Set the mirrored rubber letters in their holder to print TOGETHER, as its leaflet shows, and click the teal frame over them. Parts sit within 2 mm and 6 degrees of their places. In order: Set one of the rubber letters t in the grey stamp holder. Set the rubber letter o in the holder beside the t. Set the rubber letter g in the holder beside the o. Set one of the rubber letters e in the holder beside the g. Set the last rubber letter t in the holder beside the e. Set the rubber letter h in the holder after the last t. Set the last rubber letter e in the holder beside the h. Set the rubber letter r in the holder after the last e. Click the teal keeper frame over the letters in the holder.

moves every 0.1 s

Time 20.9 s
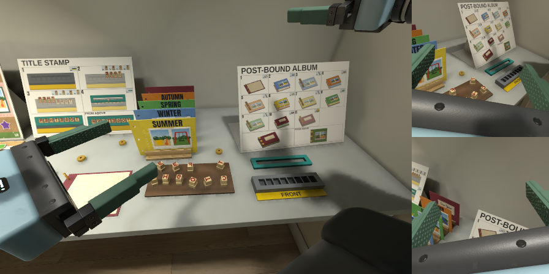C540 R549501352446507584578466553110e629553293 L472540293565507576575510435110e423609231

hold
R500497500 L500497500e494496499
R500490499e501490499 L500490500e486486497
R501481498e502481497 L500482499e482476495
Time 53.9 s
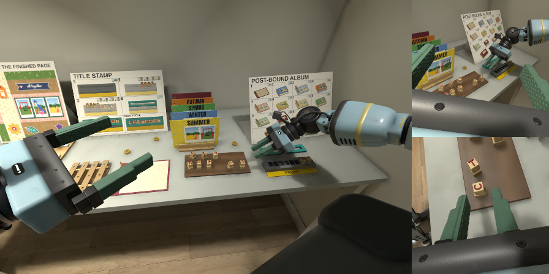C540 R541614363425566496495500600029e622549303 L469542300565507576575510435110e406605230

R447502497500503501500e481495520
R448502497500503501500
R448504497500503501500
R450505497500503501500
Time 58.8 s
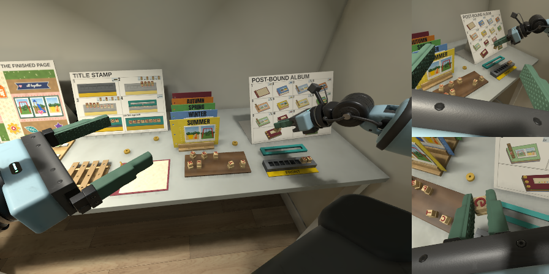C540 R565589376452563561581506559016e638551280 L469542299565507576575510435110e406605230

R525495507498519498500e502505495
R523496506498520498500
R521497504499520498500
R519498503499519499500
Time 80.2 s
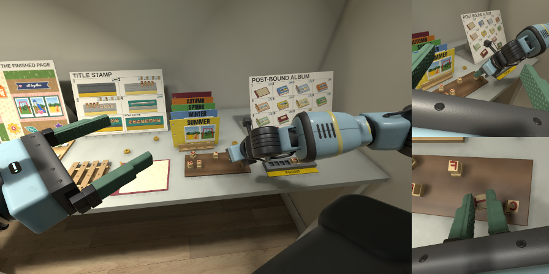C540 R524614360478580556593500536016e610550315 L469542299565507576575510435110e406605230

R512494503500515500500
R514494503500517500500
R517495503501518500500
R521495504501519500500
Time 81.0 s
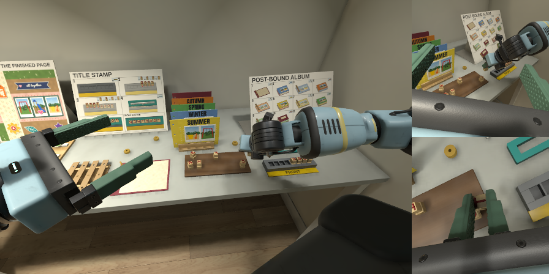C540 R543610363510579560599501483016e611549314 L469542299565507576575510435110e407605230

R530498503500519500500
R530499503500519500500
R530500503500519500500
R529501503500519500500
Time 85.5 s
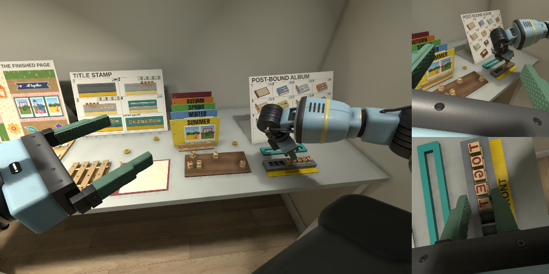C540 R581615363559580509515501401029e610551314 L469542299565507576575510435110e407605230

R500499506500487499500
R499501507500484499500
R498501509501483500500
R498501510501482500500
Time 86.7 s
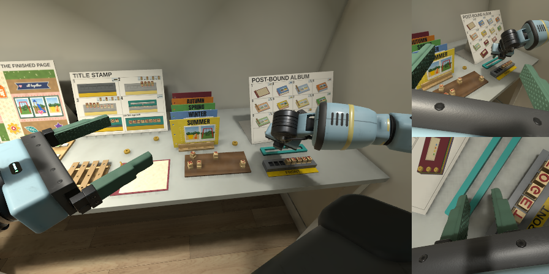C540 R575613376535579551581502441029e619550307 L469542299565507576575510435110e406605230

R487492513501481500500
R487492513501481500500
R486492513501482500500
R484492512501482500500
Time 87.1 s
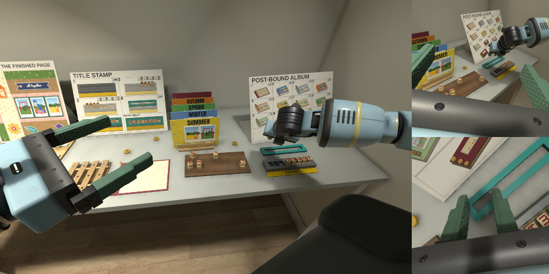C540 R569610382520578560594502466029e620549306 L469542299565507576575510435110e406605230

R483492510501481500500
R483493509501481500500
R482494508501481501500
R481494507501481501500
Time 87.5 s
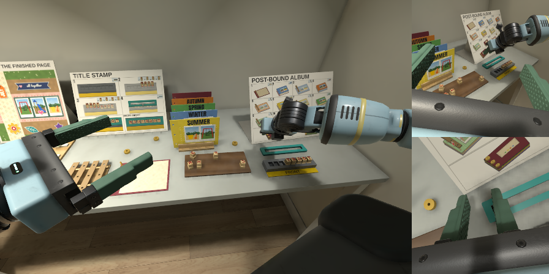C540 R562607386502577564600503494029e621548305 L469542299565507576575510435110e406605230

R480495505501481501500
R479496504501481501500
R478497502501481500500
R477497501501481500500
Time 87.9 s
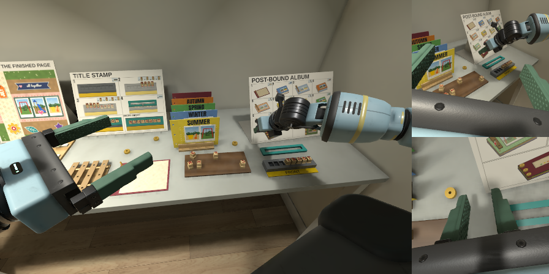C540 R553605388483576563597503522029e621548305 L469542299565507576575510435110e406605230

R476498499501481501500
R475500498501481501500
R474501496501481501500
R473501494501481501500e493497507
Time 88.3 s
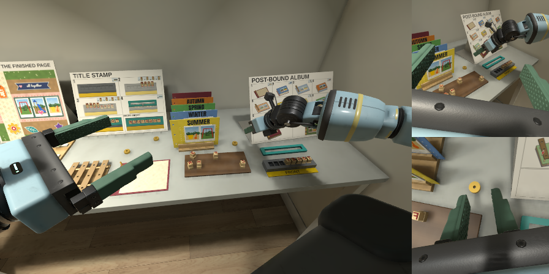C540 R543605387467575558589504546029e619548307 L469542299565507576575510435110e406605230

R473502493501481501500
R473502492501482501500
R472505489501482501500
R470505487502481502500
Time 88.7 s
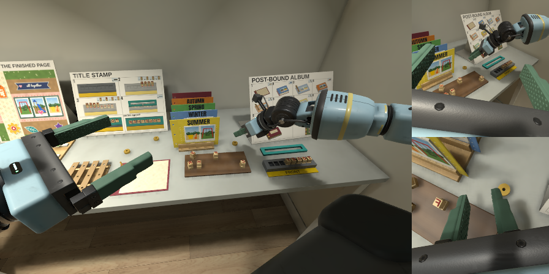C540 R530606383450573546571504571029e616548310 L469542299565507576575510435110e406605230

R470506486502481502500
R470507485502481502500
R469508483502481502500
R469508482502481502500
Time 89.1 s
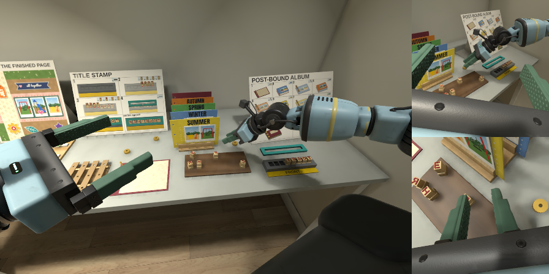C540 R518608377438571534551503586029e611550313 L469542299565507576575510435110e406605230

R469508481502481502500e484506511
R469509480502481502500
R469509480502481503500
R470511479502482503500
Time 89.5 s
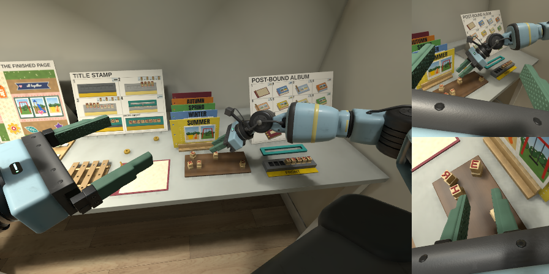C540 R503613368428567515521502598029e604554318 L469542299565507576575510435110e407605230

R475509482501484503500
R479507485501487502500
R484505489501490502500
R488504491501493502500
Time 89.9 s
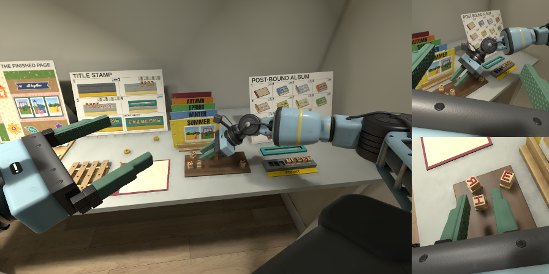C540 R494616361424565501502500600029e598559320 L469542299565507576575510435110e406605230

R493502495501496501500
hold
R500500500
hold
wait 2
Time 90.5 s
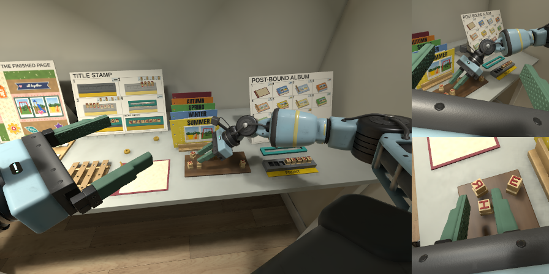C540 R492617360423564499498500600029e597561321 L469542299565507576575510435110e406605230

R496505500
R493510501499500500500
R494515501
R497515501
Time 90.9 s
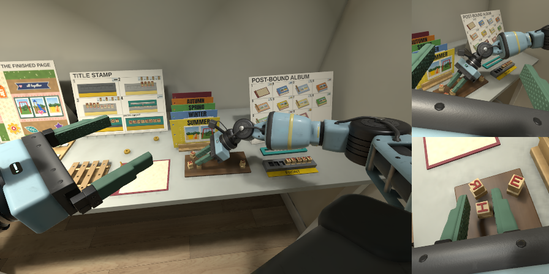C540 R490621360423564498498501600029e595563321 L469542299565507576575510435110e407605230

R498512500
R500508500
R500505499
hold
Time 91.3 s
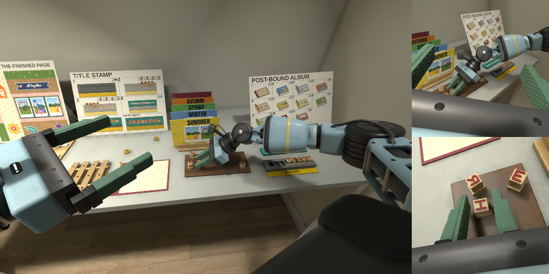C540 R489624360423564498498500600029e594565321 L469542299565507576575510435110e406605230

R500500500
R500500500500500500481
hold
hold
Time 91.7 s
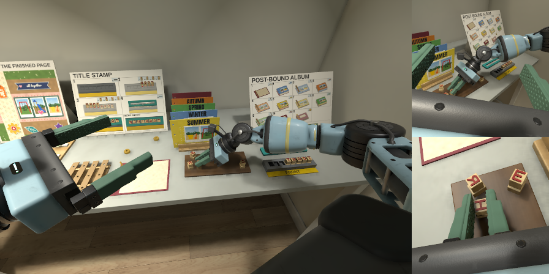C540 R489624360423564498498500600016e594565321 L469542299565507576575510435110e406605230

hold
R500499500
R500492500500500499493
R500485500
R501480500e504487501
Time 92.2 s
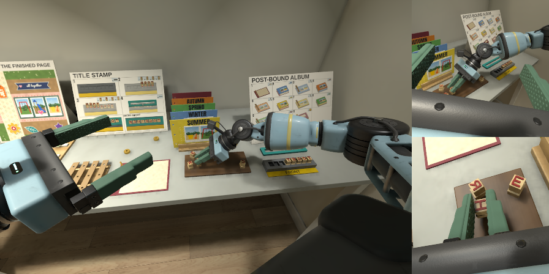C540 R489620360424565498498500600016e594563322 L469542299565507576575510435110e406605230

R502479500e506487500
R508483500500499501500e509491498
R517489501
R529491501500498500500
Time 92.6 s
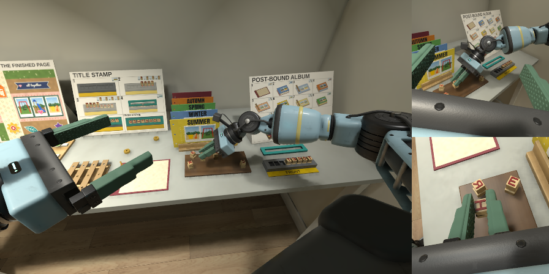C540 R495613360423564498497500600016e598558320 L469541299565507576575510435110e407605230

R538492501500497500500
R547494501500497501500
R552494501499497501500
R554495500499497500500
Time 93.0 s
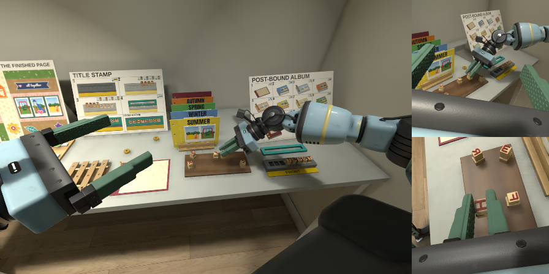C540 R515610361423564494493501600016e611557313 L469541299565507576575510435110e406605230

R553496501500497500500
R553498501500497500500
R554500501500497500500
R553503500
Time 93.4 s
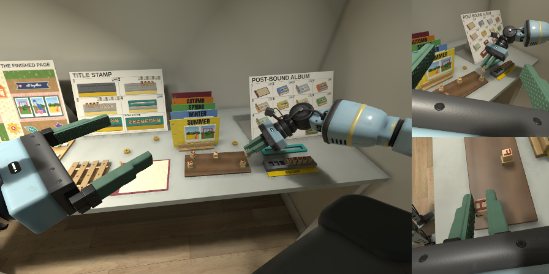C540 R539610361423564491489500599016e621555304 L469541299565507576575510435110e406605230

R553505501500499499500
R553508501500499499500
R551509501
R545509500
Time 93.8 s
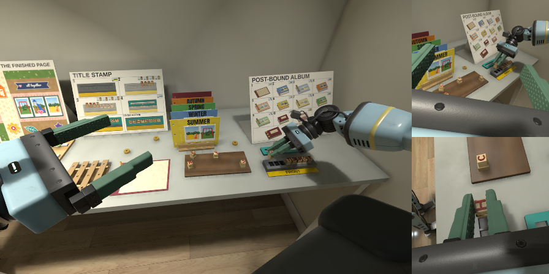C540 R561613362424564491488500599016e627553298 L469541299565507576575510435110e406605230

R538508500
R527506500
R518504500
R509502500
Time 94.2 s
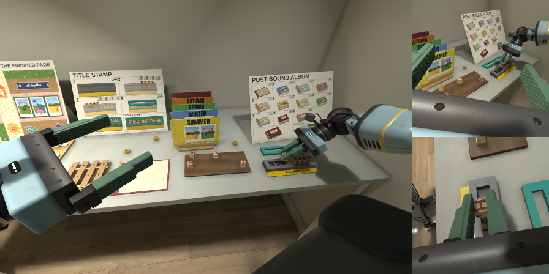C540 R572615361424564491488500599016e628552296 L469541299565507576575510435110e406605230

hold
hold
hold
R499505501501501500500
R499511502
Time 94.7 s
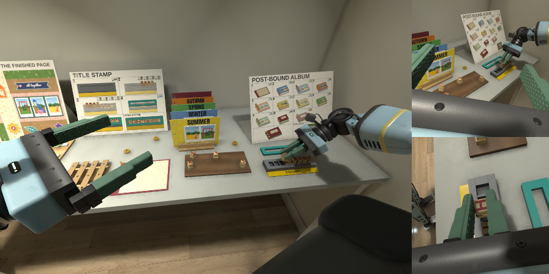C540 R572616362424564491489500599016e628552296 L469541299565507576575510435110e406605230

R500513501
R500511500
R500511500
R500511500
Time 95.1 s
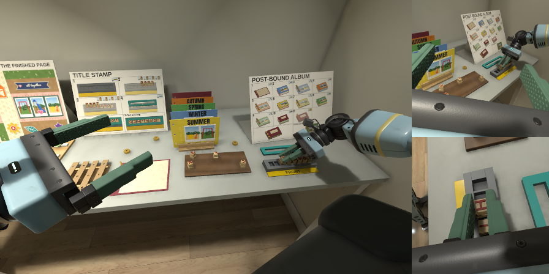C540 R572621362424564492489499599016e627554297 L469541299565507576575510435110e406605230

R500510500
R499509501
hold
R500503500
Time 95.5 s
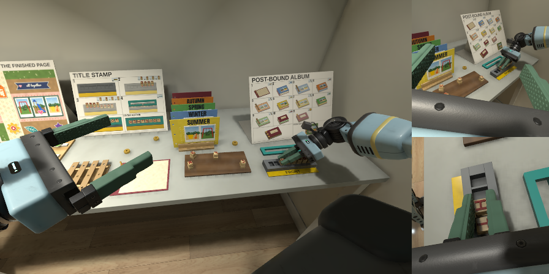C540 R572624362424564492489500599016e627555298 L469541299565507576575510435110e407605231

hold
hold
R500503500500500500513
hold
hold
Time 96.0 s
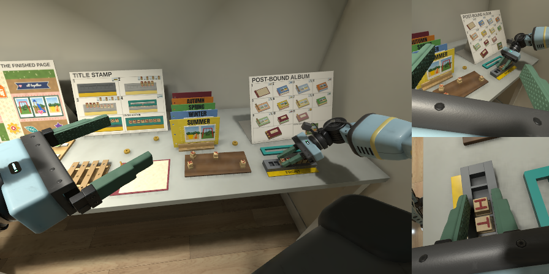C540 R572625362423564492489500599029e626555298 L469541299565507576575510435110e406605230

hold
R500495500
R500487500
R500481500
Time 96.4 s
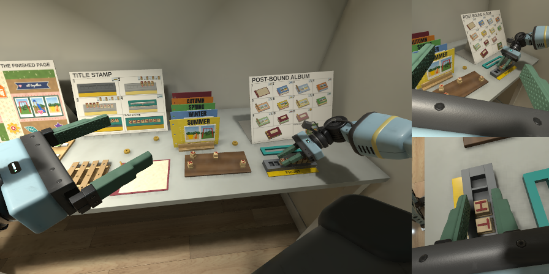C540 R572623362424564492489499599029e627554297 L469541299565507576575510435110e406605230

R499478500
R496479504500503499500
R491483509499506498500
R485486515499510497500
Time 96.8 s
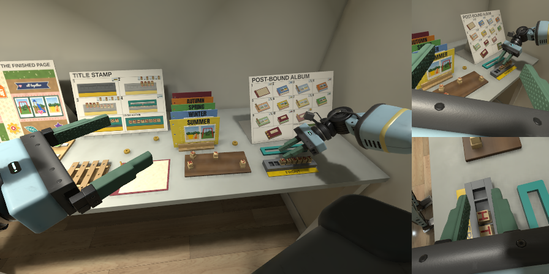C540 R570614364424565495493500600029e629552296 L469541299565507576575510435110e406605230

R478487519498513496500
R474486522497516495500e496496506
R472486524497518495500e494496508
R471486523498519495500
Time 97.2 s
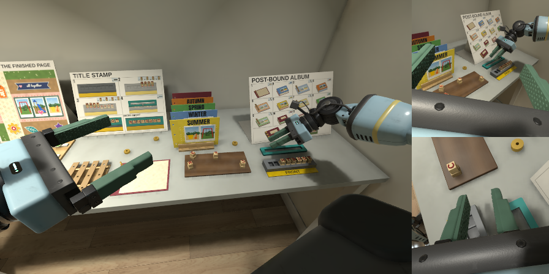C540 R561609372428569507512503599029e627551298 L469542299565507576575510435110e406605230

R472488521497519495500
R473487520497519496500
R473488517497519496500
R474489514498519496500
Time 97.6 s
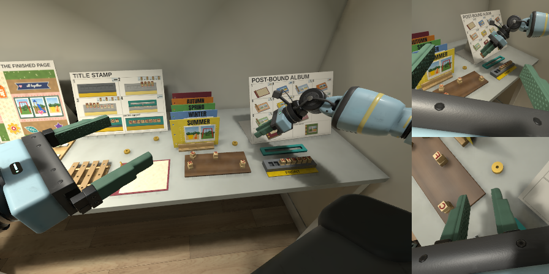C540 R549603380437575522539505592029e622551303 L469542299565507576575510435110e406605230

R475491511498519497500
R476493508498519497500
R476493506498520497500
R477494504499520498500e486495513
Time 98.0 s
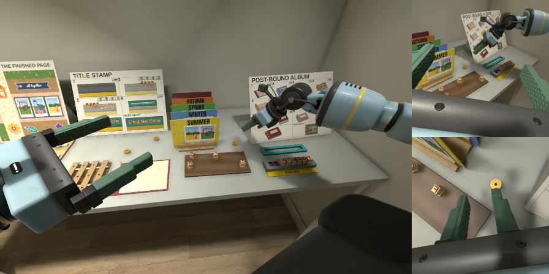C540 R536599385451579537566505575029e617550309 L469542299565507576575510435110e406605230

R477496501499520498500
R476496498499520498500
R476499496499520498500
R476501496499520498500
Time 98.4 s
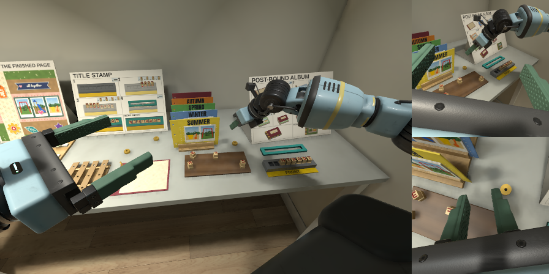C540 R527597384464580547583504556029e609549315 L469542299565507576575510435110e406605230

R477503495500520498500
R476504494501520499500
R476506493501520499500
R475508493501520499500e464502517
